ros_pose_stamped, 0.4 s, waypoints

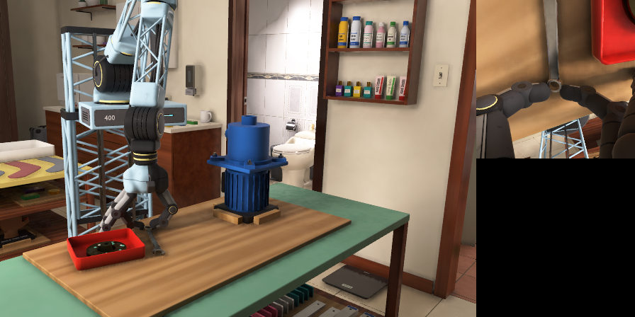R 635 -88 820, 0 0 -100, -25 -97 0, 12, tips 0 -20 157, 30 113 166, 0 16 160, -30 111 167. Base. Camera 1688 -440 1240, -84 50 -21, 51 86 2
pose: {position: {x: 0.6346, y: -0.0882, z: 0.8202}, orientation: {x: 0.992, y: -0.124, z: -0.002, w: 0.001}}
gripper: {position: 0.0123}
thumb: {thumb_x: 0.0000, thumb_y: -0.0196, thumb_z: 0.1571}
index: {index_x: 0.0303, index_y: 0.1131, index_z: 0.1662}
middle: {middle_x: 0.0000, middle_y: 0.0159, middle_z: 0.1596}
ring: {ring_x: -0.0303, ring_y: 0.1115, ring_z: 0.1673}
base: {forward: 0.0000, left: 0.0000, turn_left: 0.000}

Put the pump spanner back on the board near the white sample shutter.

pose: {position: {x: 0.6413, y: -0.0341, z: 0.8170}, orientation: {x: 0.993, y: -0.121, z: -0.002, w: -0.008}}
gripper: {position: 0.0000}
thumb: {thumb_x: 0.0000, thumb_y: -0.0125, thumb_z: 0.1543}
index: {index_x: 0.0303, index_y: 0.1033, index_z: 0.1721}
middle: {middle_x: 0.0000, middle_y: 0.0049, middle_z: 0.1536}
ring: {ring_x: -0.0303, ring_y: 0.1026, ring_z: 0.1728}
base: {forward: 0.0001, left: 0.0000, turn_left: 0.001}
